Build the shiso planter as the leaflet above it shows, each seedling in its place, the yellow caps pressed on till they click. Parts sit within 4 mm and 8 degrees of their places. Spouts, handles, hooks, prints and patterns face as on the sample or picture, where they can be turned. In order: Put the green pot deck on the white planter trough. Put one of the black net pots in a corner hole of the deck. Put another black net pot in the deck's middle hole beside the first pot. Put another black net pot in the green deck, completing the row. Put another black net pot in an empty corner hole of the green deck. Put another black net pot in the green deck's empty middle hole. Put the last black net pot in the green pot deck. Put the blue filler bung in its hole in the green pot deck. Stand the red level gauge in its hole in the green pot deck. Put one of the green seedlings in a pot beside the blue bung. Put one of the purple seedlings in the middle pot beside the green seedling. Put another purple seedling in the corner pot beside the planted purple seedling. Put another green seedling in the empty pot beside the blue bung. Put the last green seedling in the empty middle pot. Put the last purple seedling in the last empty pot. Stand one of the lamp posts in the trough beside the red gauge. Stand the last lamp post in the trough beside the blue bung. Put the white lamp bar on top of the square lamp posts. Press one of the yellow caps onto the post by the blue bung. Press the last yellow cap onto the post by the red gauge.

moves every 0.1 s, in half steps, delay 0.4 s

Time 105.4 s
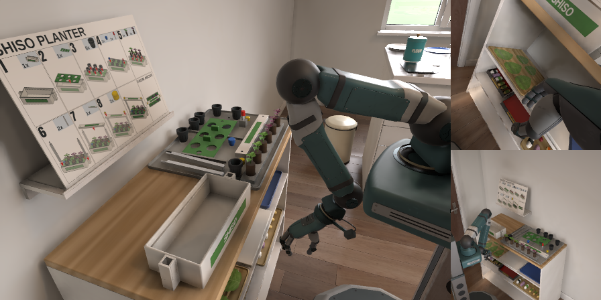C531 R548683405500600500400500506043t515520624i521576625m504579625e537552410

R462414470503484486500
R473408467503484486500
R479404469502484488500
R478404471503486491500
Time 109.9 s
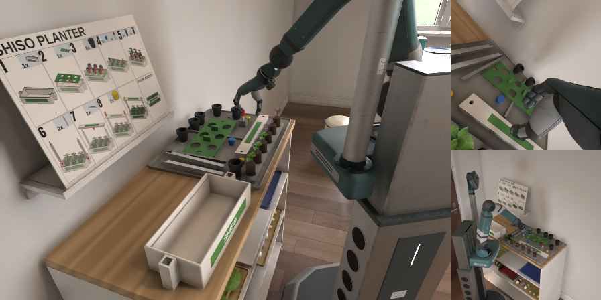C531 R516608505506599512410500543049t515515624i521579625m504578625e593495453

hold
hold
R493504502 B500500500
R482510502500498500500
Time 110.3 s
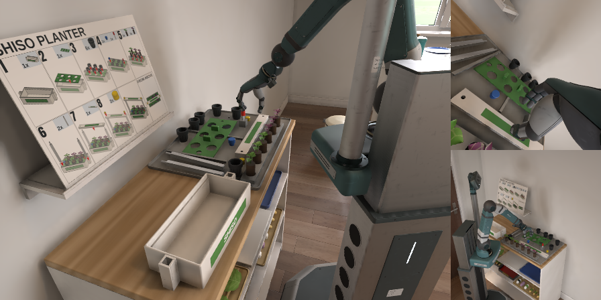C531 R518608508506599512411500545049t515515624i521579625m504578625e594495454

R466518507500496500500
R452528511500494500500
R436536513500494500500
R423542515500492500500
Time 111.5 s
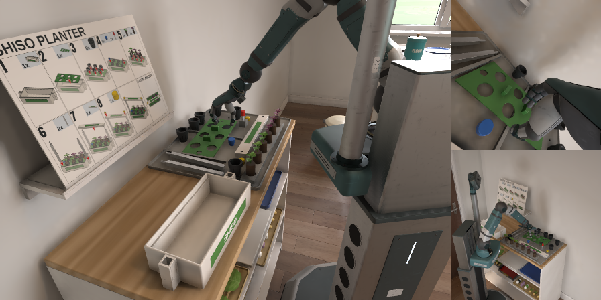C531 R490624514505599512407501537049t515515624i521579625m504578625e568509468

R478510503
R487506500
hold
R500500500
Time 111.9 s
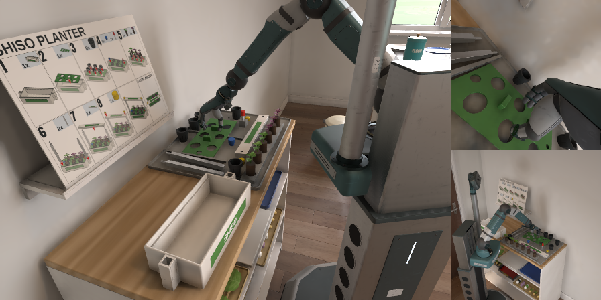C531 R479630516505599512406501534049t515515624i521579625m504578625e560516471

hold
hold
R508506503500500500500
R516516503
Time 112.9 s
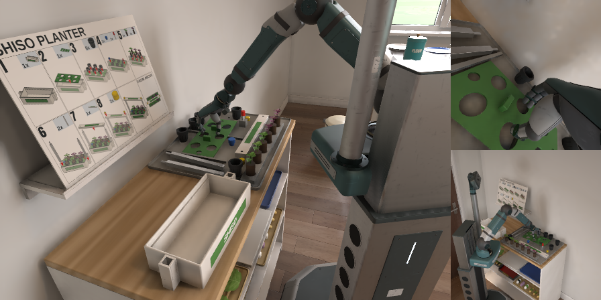C531 R478636516505599512406500534049t515515624i521578625m504578625e556520473

Rt500503500i500496500m500495500
Rt500503500i500496500m500495500
Rt500503500i500496500m500495500
Rt500503500i500496500m500495500
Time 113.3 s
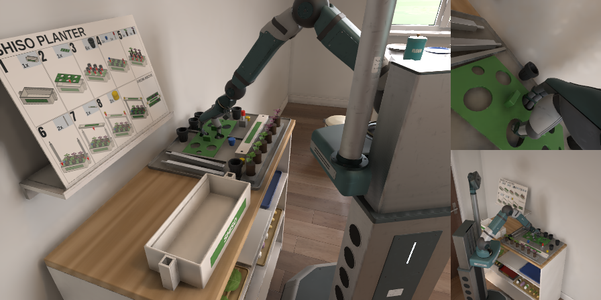C531 R478639517505599512406500534040t515520624i521574625m504576625e556522474

Rt500503500i500496500m500495500
Rt500503500i500496500m500495500
Rt500504500i500496500m500499500
Rt500499500i500495500m500501500
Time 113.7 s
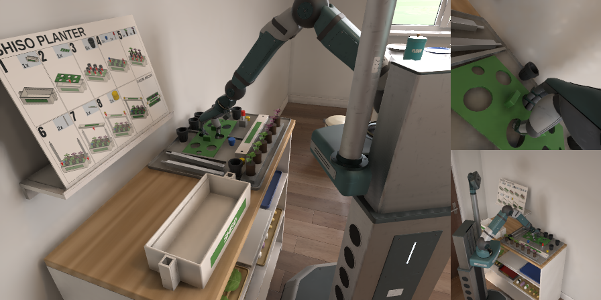C531 R478639517505599512406500534029t515524624i521568625m504568625e555522474

Rt500503499i500499499m500498499
Rt500508498i500496498m500496498
Rt501514497i500494498m500494498
Ri500493498
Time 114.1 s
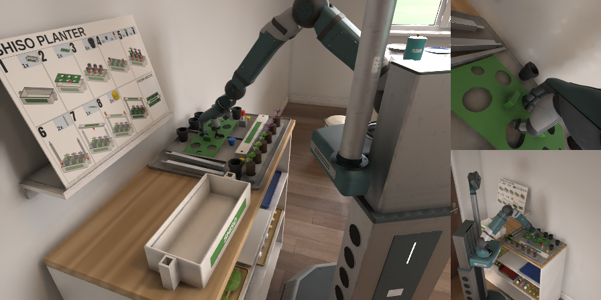C531 R478639517505599512406500534025t516525624i521564626m504565626e555522474

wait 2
R500488500i499493498
R500476500
R501454498
R501432496
R499416491
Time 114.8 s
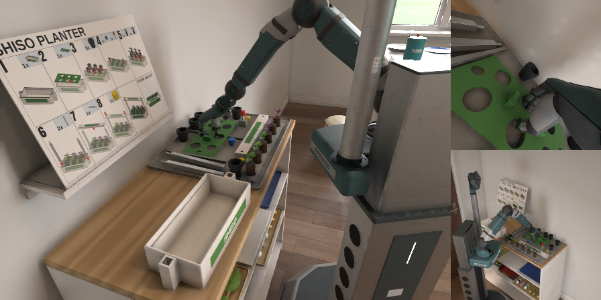C531 R478639517505599512406500534022t516526624i521564625m504564625e555522474

R498414482497502501500
R496424475496502501500
R496440469496502501500
R494456468496502501500
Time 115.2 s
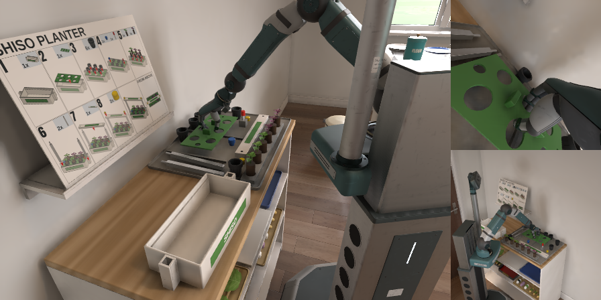C531 R478628516504599512406500534022t516526624i521564625m504564625e561514470

R494470470496502501500
R495482477496500501500
R496492486
R498496493
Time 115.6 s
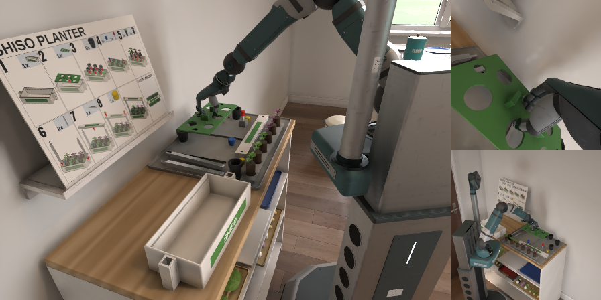C531 R477614511504599510406500535022t516526624i521564625m504564625e566509466

hold
R501498498
hold
hold
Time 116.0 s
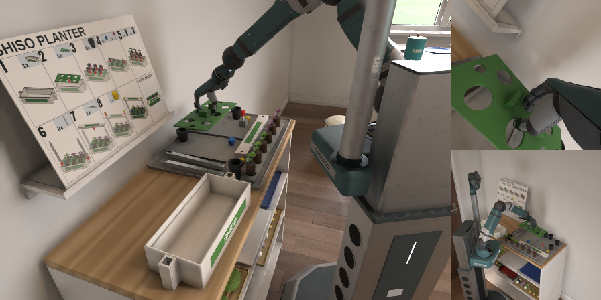C531 R476610506504600507406501535022t516526624i521564625m504564625e568507463

hold
B496500498
B488500496
B479500492
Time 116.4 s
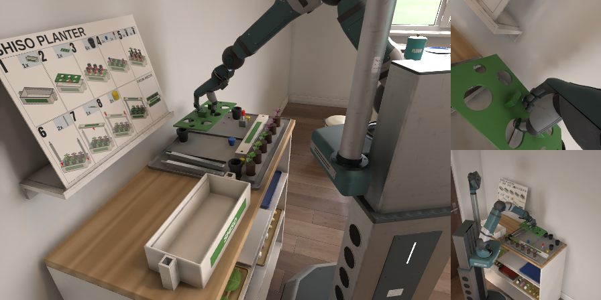C531 R476610506503600507406501535022t516526624i521564625m504564625e568507463

B472500488
B464501484
B457501482
B450501481
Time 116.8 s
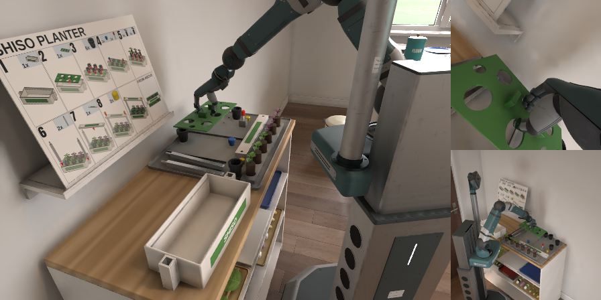C531 R477610504504600506407501536022t516526624i521564625m504564625e568507461

B444501480
R502498501 B440501477
B436502476
B432502474
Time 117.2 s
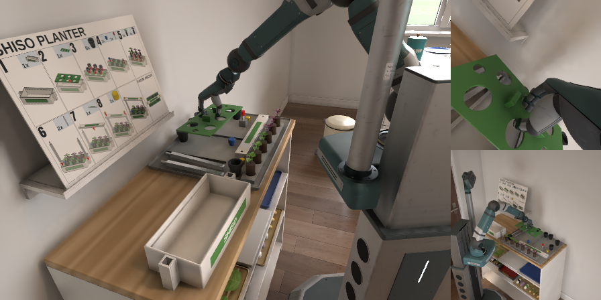C531 R482610495504600506408501540022t516526624i521564625m504564625e571507448

B431502475
B430502475
B429502474
B430502475
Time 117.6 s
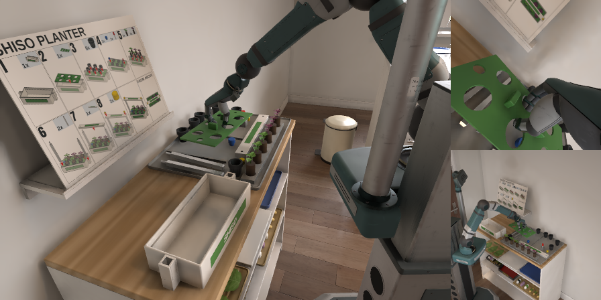C531 R489610478504600506411501546022t516526624i521564625m504564625e575507425

B433502476
B435502476
B439501478
Rt500512497 B444501480
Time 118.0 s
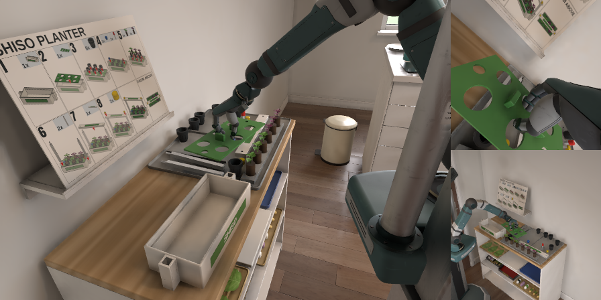C531 R495610457505600506415501553022t516526624i521564625m504564625e577507398

B450501481
R499500502 B457501483
B464501487
R500498500 B471501490
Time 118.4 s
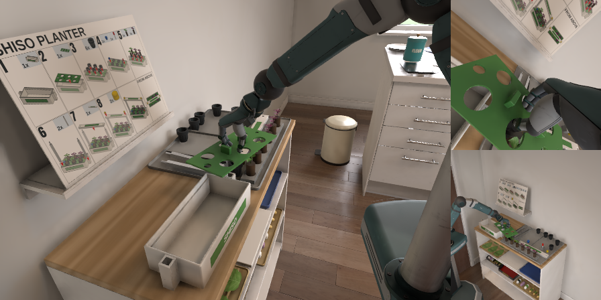C531 R500610435505600506420501559022t516526624i521564625m504564625e577507367

B479500493
B488500497
B495500498
hold
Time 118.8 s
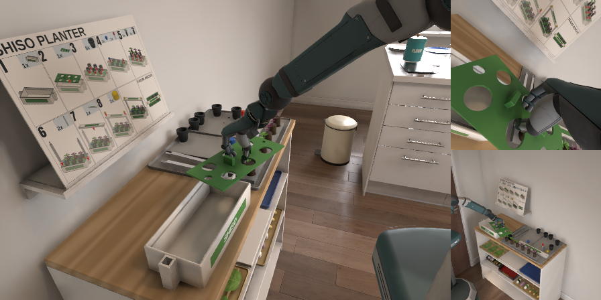C531 R503610423505600505423501563022t515526624i521564625m504564625e576507352

hold
hold
B500500500
R494500492500498500500
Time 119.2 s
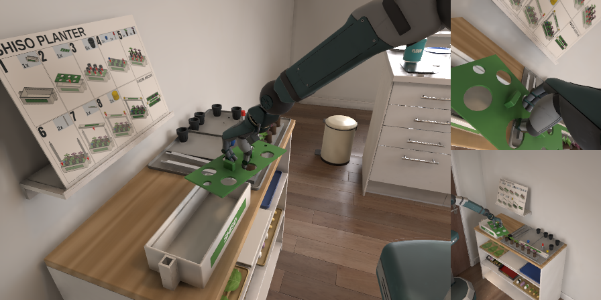C531 R502610419505600505423501564022t515526624i521564625m504564625e575507349

R487500483500496500500
R475502468500490500500
R464504453503486499500
R452506438503482499500
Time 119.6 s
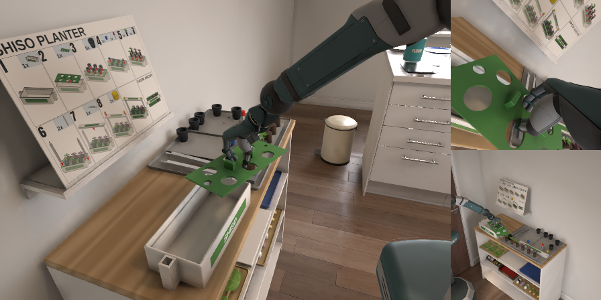C531 R503610419506600505423501564022t515526624i521564625m504564625e575507349

R443508427501480498500
R441510426501480498500
R446510432502482501500
R455510442502484501500
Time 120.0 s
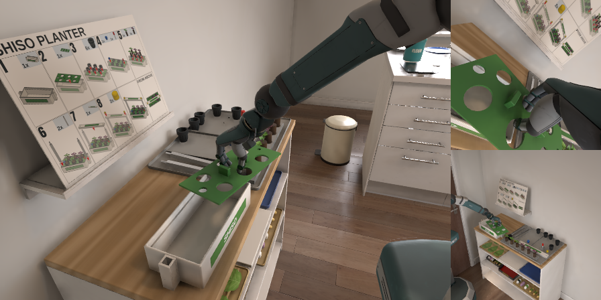C531 R498611413506600506419501559022t515526624i521564625m504564625e574507347

R463514449501486498500
R472518460500490500500
R480520474500494500500
R490514486500496500500
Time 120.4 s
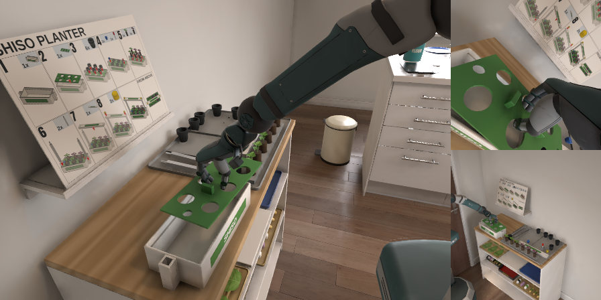C531 R486613398505600508411501546022t515526624i521564625m504564625e569508343

R496510494
R499506497
R501502498
hold
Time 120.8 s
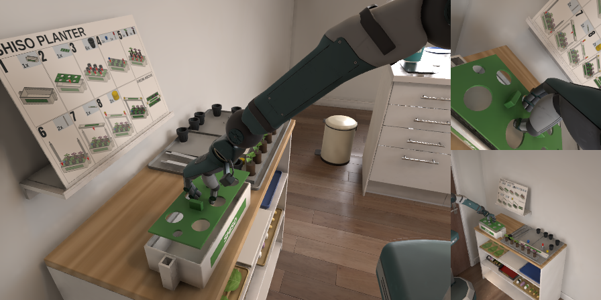C531 R480617390505599509408501539022t515526624i521564625m504564625e565509341

hold
hold
R500504500
R500512500
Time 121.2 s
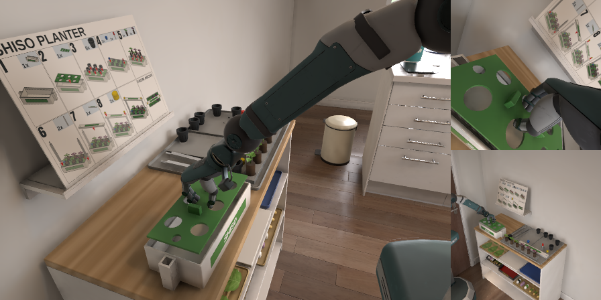C531 R479619389505599509408501538022t515526624i521564625m504564625e564510341

R499518497
R499522497
R501522498
R500518500
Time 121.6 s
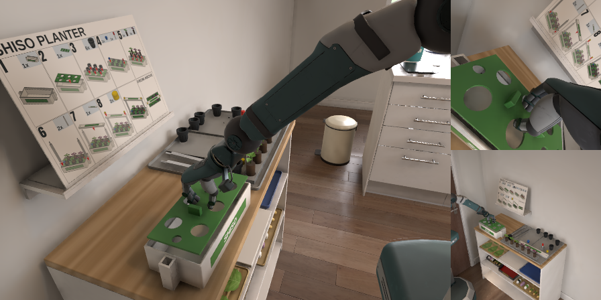C531 R479619389505599509408501538022t515526624i521564625m504564625e564510341

R500510500
R502506501
hold
hold
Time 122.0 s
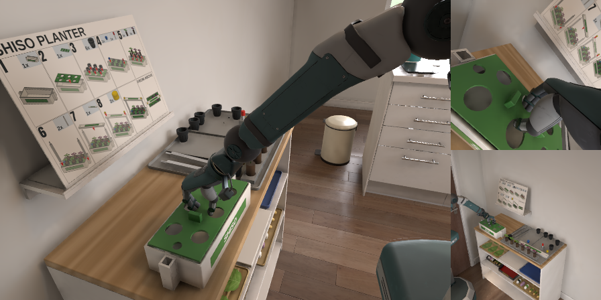C531 R479625388505599509408501538022t515526624i521564625m504564625e561513342

hold
hold
hold
hold
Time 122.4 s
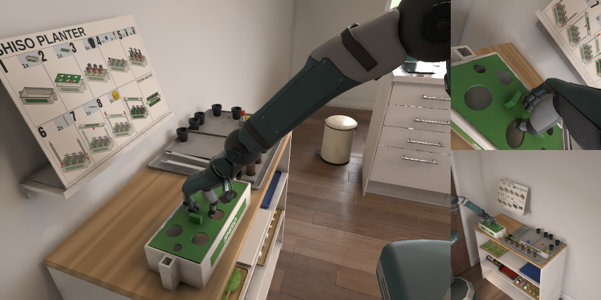C531 R479626388505599509408501538022t515527624i521564625m504564625e561513343

R502500501
R502504501
R500504500
R500502500
R500498500499502502500
hold
R500498500500500500500
hold
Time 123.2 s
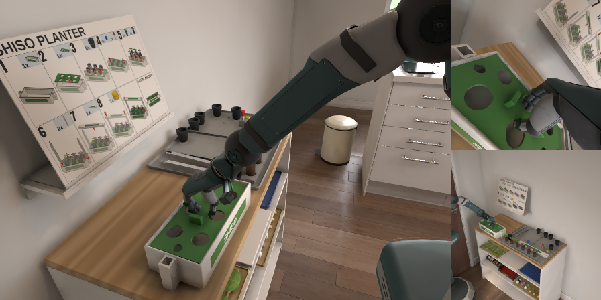C531 R479627389505599509408501538022t515527624i521564625m504564625e560513343

R501500498
R501502498
R501502498499502502500
R500500500
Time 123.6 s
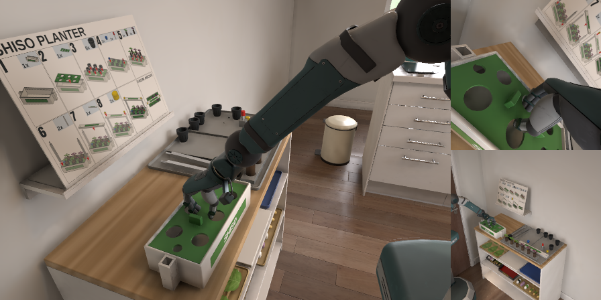C531 R479627389505599509408501539022t515526624i521564625m504564625e560514343

R500498500500500500500
hold
Rt500509498i500496499m500496499
Rt500503500i500498500m500499500
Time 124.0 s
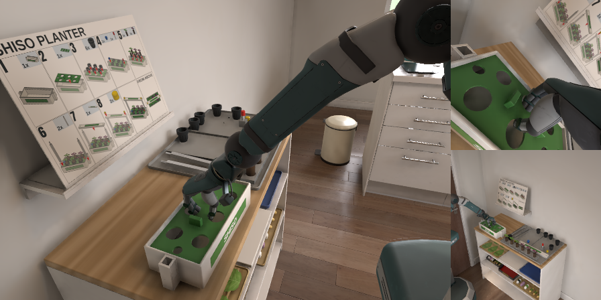C531 R479627388504600509408501539022t515526624i521564625m504564625e560514343

Rt500499500i500501500m500501500
Rt500497500i500503500m500503500
R502500501t500495500i500505500m500505500
Rt500487500i500513500m500514500
Rt500491500m500512500
hold
Rt500499500
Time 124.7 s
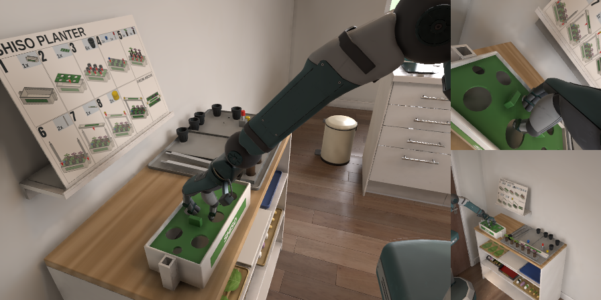C531 R479627388504600509408501539029t515523624i521567625m504567626e560514343

hold
hold
hold
R500490500
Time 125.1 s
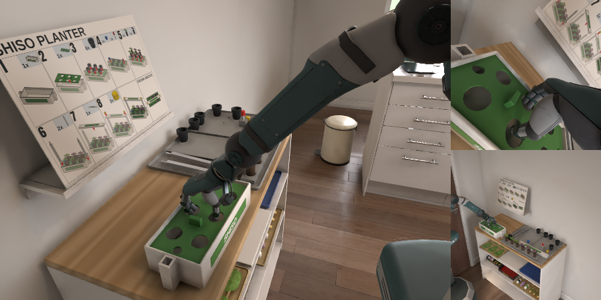C531 R479627388504600509408501539049t515514624i521578625m504579626e560514343

R500480500
R500472500
R500470500
R500474500
R500482500
hold
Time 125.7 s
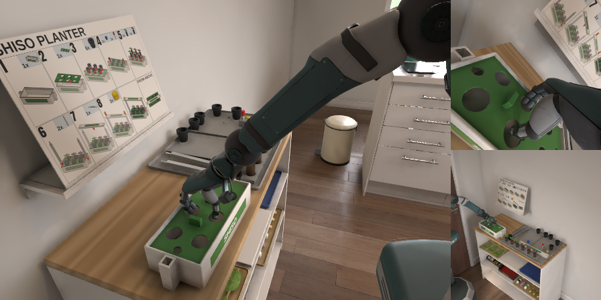C531 R479625388504600509408501539049t515514625i521579625m504579626e561513343

hold
hold
Ri500502501m500499499
Rt500494501i499508502m500489495
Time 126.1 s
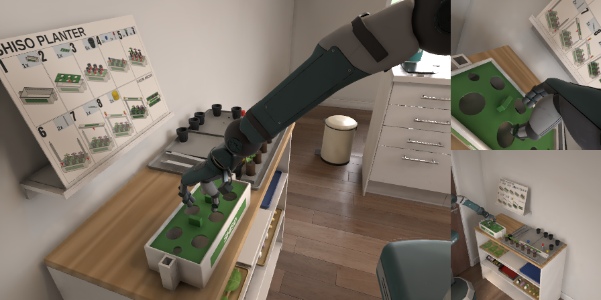C531 R479620388504600509408500539049t515514625i521579625m504579626e563511341

Rt500485501i497515501m501474480
Rt500479499i495522498m502468462
Rt500480497m502478457
Ri497511497m501491471
Rt500493499m500499488
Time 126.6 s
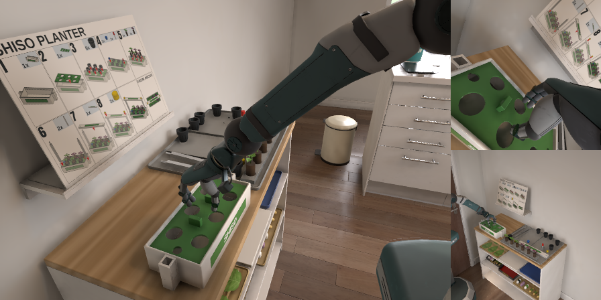C531 R479620388504600509408501539051t515513625i521582626m504576624e563511341

Rm500499496
hold
hold
R503498503499504502500
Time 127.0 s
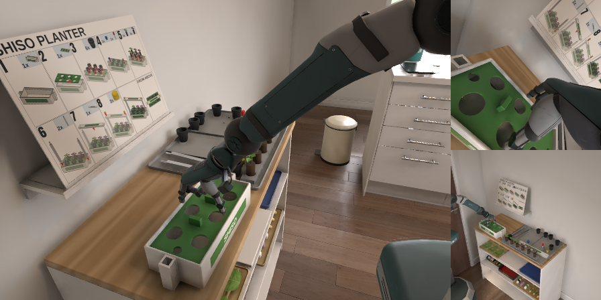C531 R479620388504600509408501539068t515490623i516604624m506544579e563511341

R505498510499508504500
R509498522496514505500
R512500532495520509500
R517498542493526513500
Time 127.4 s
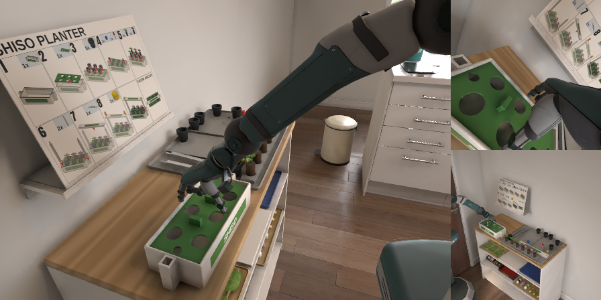C531 R479620388504600509408500540072t515488623i515605624m506543575e563511341

R521498548491530514500
R522498550490532516500
R522498552491532518500t500511502i500490502
R524498553491532518500t500517502i500482502
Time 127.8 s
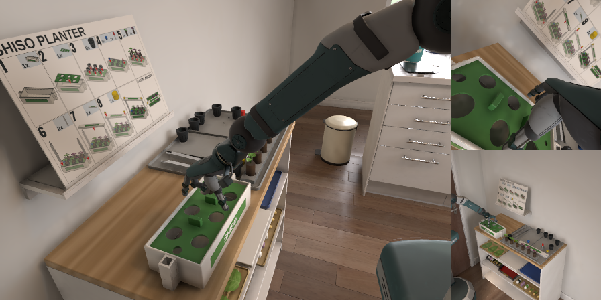C531 R481619395498600504415497553072t515488623i515605624m506543575e565511344

R526500554490532518500t500515501i500484501
R526500554490530518500t500510500i500489500
R526498554491530518500t500503500
R524498553491530518500t500501500i500499500
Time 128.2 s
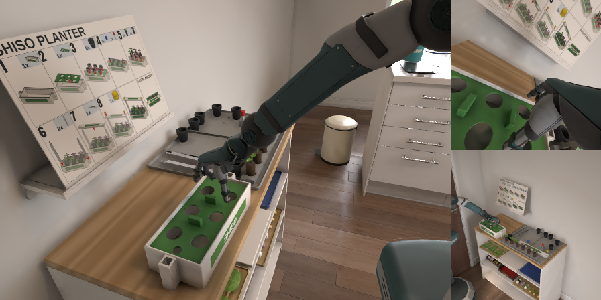C531 R485619404487599499429492570063t515493624i515600625m506543575e566511347

R526498554491530520500t500505500i500496500m500500499
R525500555493530521500t500503500i500499500
R525500555493530521500
R526502554491530520500t500502500i500496500
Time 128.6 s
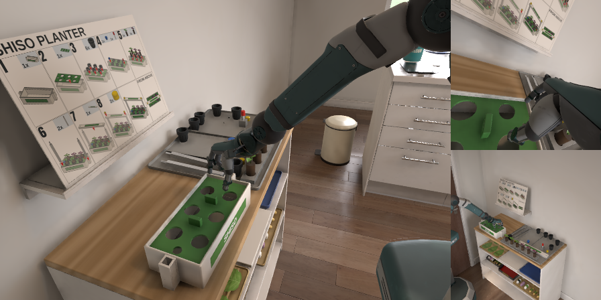C531 R489619416474596495449490585044t515506625i515585625m506543575e568512351

R526502554492530523500t500501500i500501500
R526504554492528523500t500502500i500497500
R526506554493528521500t500499500i500503500
R524508551493526521500i500502500
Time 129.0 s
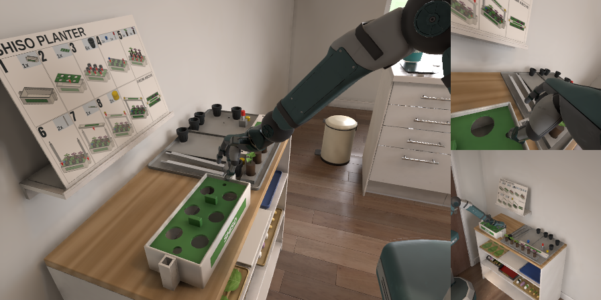C531 R493618427458591496471490595040t515509625i515584625m506543574e570514356

R523510548495524521500
R521512543495522520500
R519514536497518516500
R515516529498514512500
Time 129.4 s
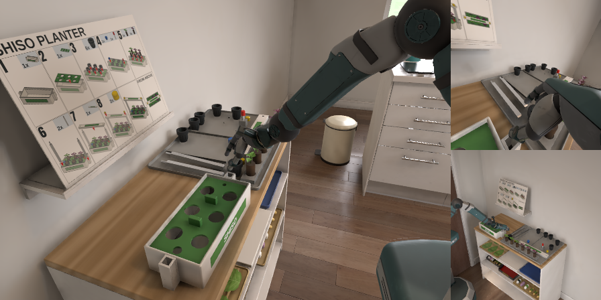C531 R497619439444583501493494600039t515510625i515583625m506543574e571517361

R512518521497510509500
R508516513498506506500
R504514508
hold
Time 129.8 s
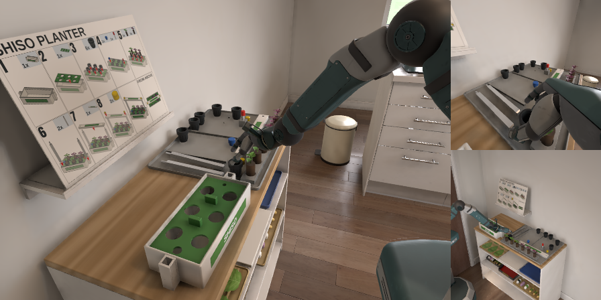C531 R500622448434575507508498600040t515509625i515585625m506543574e571521366

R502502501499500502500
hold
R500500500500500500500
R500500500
